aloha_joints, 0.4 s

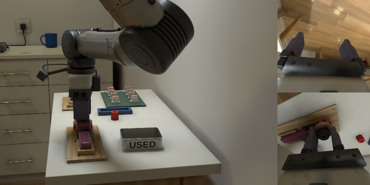R joints -7 42 -10 103 40 -86 123, 354 -410 61, 0 0 -100, 96 -29 0, 36. L joints 36 -3 -51 92 28 -115 59, 443 -68 212, 0 0 -100, 0 100 0, 94. Torso joints 583. Camera -576 -236 344, 92 -32 -24, -33 -94 1
[0.627, -0.060, -0.895, 1.600, 0.493, -2.013, 1.034, 1.00, -0.116, 0.741, -0.183, 1.797, 0.698, -1.504, 2.151, 0.38, 0.583]

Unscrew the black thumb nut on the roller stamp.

[0.629, -0.061, -0.895, 1.598, 0.493, -2.013, 1.034, 1.00, -0.137, 0.586, -0.025, 1.798, 0.578, -1.607, 2.691, 0.22, 0.583]
